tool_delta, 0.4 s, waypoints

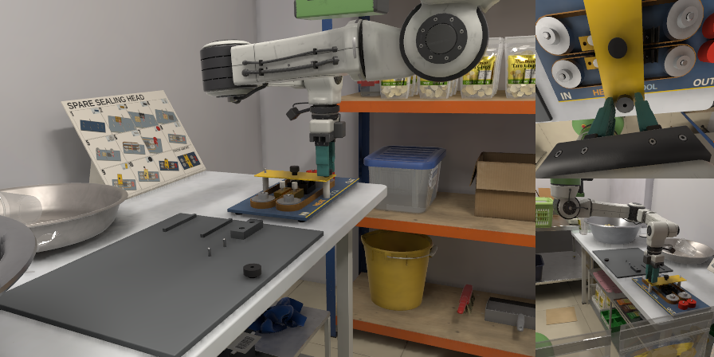R 129 261 1191, 0 100 0, 39 0 92, 36. Base. Camera 348, -1 23 97, 100 4 0

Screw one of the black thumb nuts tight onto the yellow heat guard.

R500500500500500390500
